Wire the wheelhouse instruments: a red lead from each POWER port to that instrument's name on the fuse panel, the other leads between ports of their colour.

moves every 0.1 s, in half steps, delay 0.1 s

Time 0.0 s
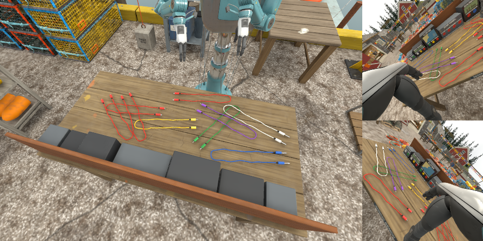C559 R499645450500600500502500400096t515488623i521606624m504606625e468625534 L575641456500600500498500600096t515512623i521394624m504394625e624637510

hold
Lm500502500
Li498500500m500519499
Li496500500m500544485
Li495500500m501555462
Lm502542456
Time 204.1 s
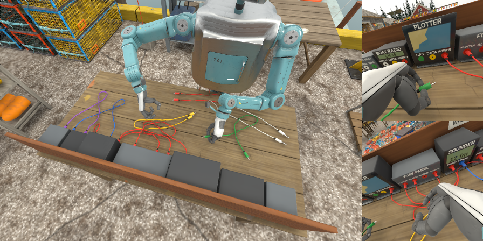C559 R467672366580557480445556438015t518526607i517568608m507543574e429630464 L532699344455589493485500599001t517466606i519443608m506456563e619675389

L545478478512478500500
L571464464518464501500
L592458455522454503500e517490485
L604462449526448505500t502488493i502511493m500499500
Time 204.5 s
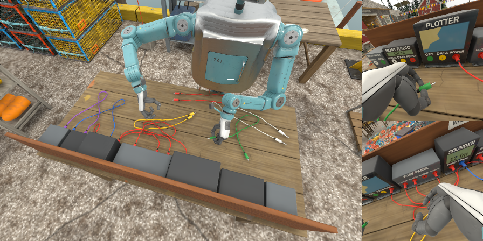C559 R467672366580557479445556438015t518526607i517568608m507543574e429630464 L546693337456589494462488592001t517466606i519443608m506456563e622674387

L610472446526446507500t503486492i503513492
L612486446526446509500t503483490i504515490
L612496446526444511500t503481489i504517489e526492493
L612504446524444515500t503479487i505519487
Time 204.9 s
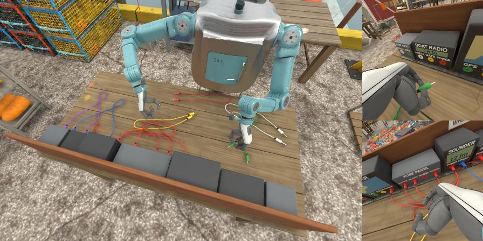C559 R467672366580557479445556438015t518526607i517568608m507543574e429630464 L566689327453588493435471570001t518465606i519443607m506455563e627673386

L614510444521446517500t502483490i503516489m500500499
L612524446519446519500t502487493i503513492m500499498
L606534448515448519500m500500499
L586544445511458516500t502484491i503515490
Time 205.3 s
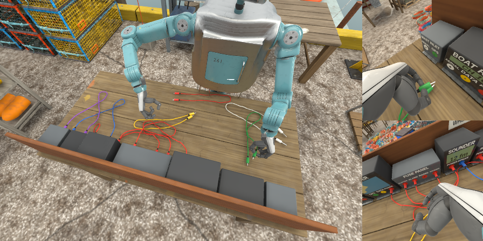C559 R467672366580557479444556438015t518526607i517568608m507543574e429630464 L590692315445582486419452534002t518465606i519443607m506454562e632672386

L560548442508468512500t502482489i504517489
L526544439502482506500t503479487i505519487m500500501
L500534440t503478485i505521484
L492518452e485478469
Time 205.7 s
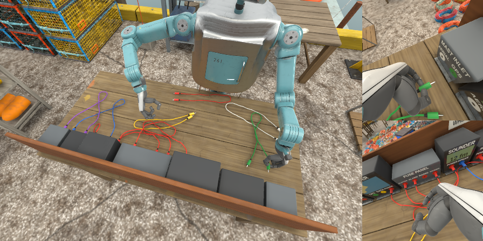C559 R467672366580557479444556438015t518526607i517568608m507543574e429630464 L600701302442578479419444515001t518465606i519443607m506455562e630669382

L491506468e491482476
L495502484
Lt502481488i504519487
L498500498500500500500t502485491i504515490m500499498
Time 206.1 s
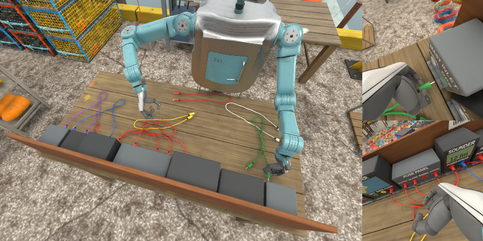C559 R467672366580557480445556438015t518526607i517568608m507543574e429630464 L599703296442579478418444516001t518465606i519443607m506455563e628667379

Lt501489494i502512493
L500498500t501491495i502510494m500500499
Lm500501501
hold
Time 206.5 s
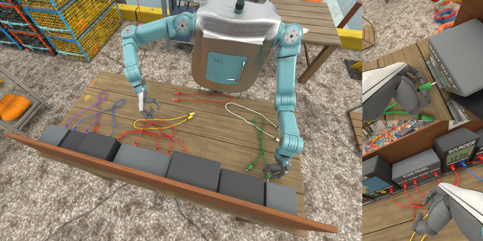C559 R467672366580557480445556438015t518526607i517568608m507543574e429630464 L599703296442579478418444516002t518465606i519443608m506454561e628667379

hold
L498500496502504500500
L494498490504506500500
L491498482504506498500
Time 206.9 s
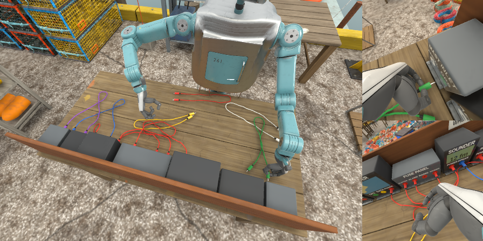C559 R467672366580557479444556438015t518526607i517568608m507543574e429630464 L598703295442579481419444517002t518466606i518443607m506455562e628666377

L491500480504506498500
L493498480502504500500
L495498480
L497500484
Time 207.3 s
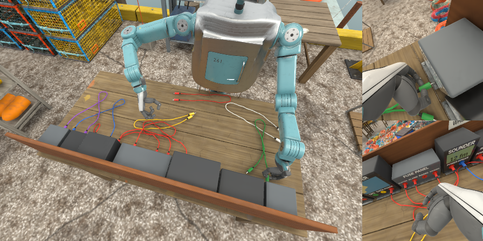C559 R467672366580557480444556438015t518526607i517568608m507543574e429630464 L597703292441579484419444518002t518466606i519443607m506455562e625662373

L496500490
Lt502489494i503511494m500500501
L498498496t502486493i503514492
L498498496t502484491i501516489
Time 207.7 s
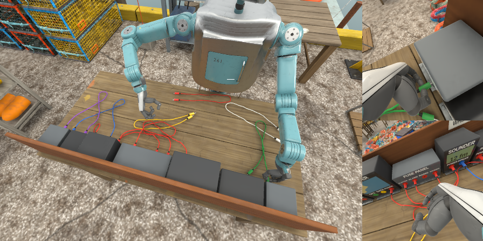C559 R467672366580557480444556438015t518526607i517568608m507543574e429630464 L597703290442580484419444517002t519465605i524443609m506455563e624661372

Lt502482490i499519486
Lt504480488i503520485
Lt503482490i503518488
Lt503486492i503515490m500500498
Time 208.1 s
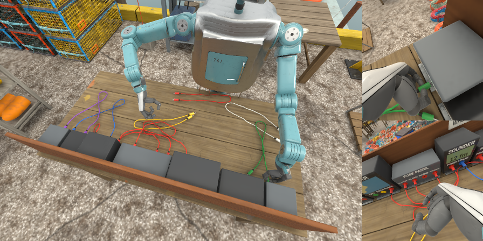C559 R467672366580557480444556438015t518526607i517568608m507543574e429630464 L596703290441579484419444518001t518465605i519443608m506455563e624661372

L498498496498500500500t502490495i502511493
L494498490496498500500m500500499
L491498484494496502500t503487493i503514491m500500501
L489498480494496502500t504485492i504516490
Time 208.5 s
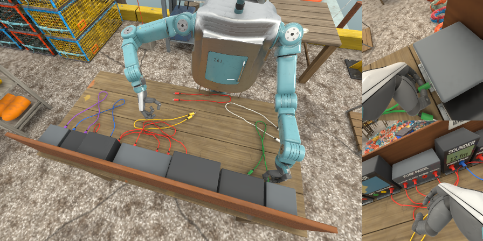C559 R467671366580557479444556438015t518526607i517568608m507543574e429630464 L596703289442579481419444518001t517465605i518443608m506455562e624661372

L489496480494498502500t504482490i504518488
L489494484496498502500t505480488i505520486
L490494486t505479487i505522484
hold
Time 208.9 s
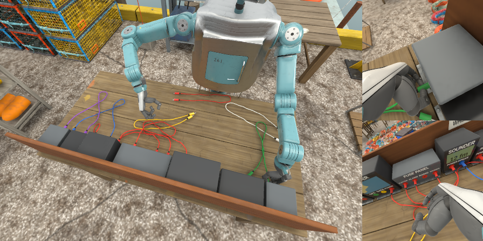C559 R467671366580557479444556438015t518526607i517568608m507543574e429630464 L595703287441578479419444517001t516464605i518443608m506455562e623661372

Lt505479487
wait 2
L490494486
L489494484
hold
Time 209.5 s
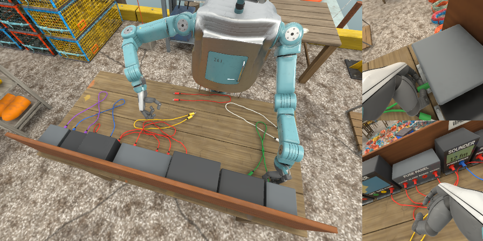C559 R467671366580557479444556438015t518526607i517568608m507543574e429630464 L595703287441578479419444517000t515464605i518442608m506455562e623661372

L489494482
hold
hold
L494496492t505482490i504520487
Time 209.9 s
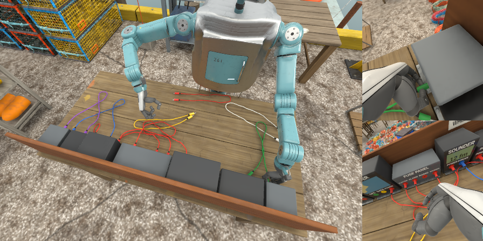C559 R467671367580557479444556438015t518526607i517568608m507543574e429630464 L595703287441578479419444517000t515464605i518442608m506455562e622661372

L500498502t502492496i502509495
L500498502t500501500i500501500
Li499499500
L498500500t499502500i499499500
